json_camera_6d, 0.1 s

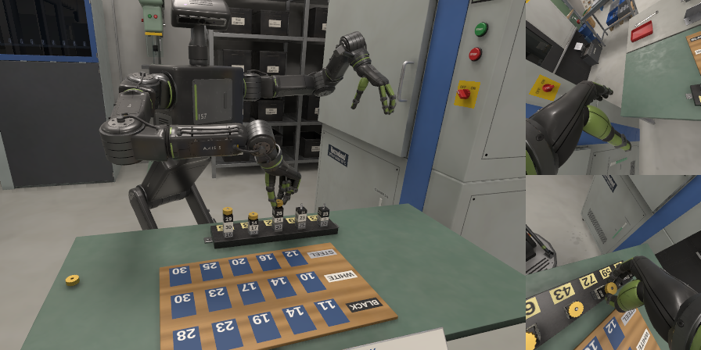R 41 72 883, -3 94 34, 64 -24 73, 18, tips 14 31 124, 24 64 125, 7 64 125, -10 41 57, -21 41 52. L 349 -218 1049, -4 94 34, -71 -26 65, 96, tips 15 12 123, 21 -106 124, 4 -106 125, -13 -107 122, -28 -104 102. Base. Camera 480, 3 -94 -34
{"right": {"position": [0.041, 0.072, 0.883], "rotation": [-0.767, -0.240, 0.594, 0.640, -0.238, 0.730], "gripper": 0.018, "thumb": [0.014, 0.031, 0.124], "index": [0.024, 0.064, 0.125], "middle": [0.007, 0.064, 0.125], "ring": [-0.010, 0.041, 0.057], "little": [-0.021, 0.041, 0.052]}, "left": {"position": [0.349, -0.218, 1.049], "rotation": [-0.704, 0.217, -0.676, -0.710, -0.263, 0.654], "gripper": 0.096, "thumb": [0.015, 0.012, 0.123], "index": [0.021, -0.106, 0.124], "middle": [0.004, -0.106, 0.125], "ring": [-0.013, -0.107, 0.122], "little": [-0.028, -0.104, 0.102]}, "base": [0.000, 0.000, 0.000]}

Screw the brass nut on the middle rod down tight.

{"right": {"position": [0.041, 0.070, 0.883], "rotation": [-0.478, -0.312, 0.821, 0.878, -0.138, 0.459], "gripper": 0.003, "thumb": [0.018, 0.043, 0.121], "index": [0.023, 0.057, 0.123], "middle": [0.006, 0.058, 0.122], "ring": [-0.010, 0.042, 0.056], "little": [-0.021, 0.042, 0.051]}, "left": {"position": [0.349, -0.217, 1.049], "rotation": [-0.704, 0.219, -0.676, -0.710, -0.263, 0.654], "gripper": 0.096, "thumb": [0.015, 0.012, 0.123], "index": [0.021, -0.106, 0.124], "middle": [0.004, -0.106, 0.125], "ring": [-0.013, -0.107, 0.122], "little": [-0.028, -0.104, 0.102]}, "base": [0.000, 0.000, -0.001]}
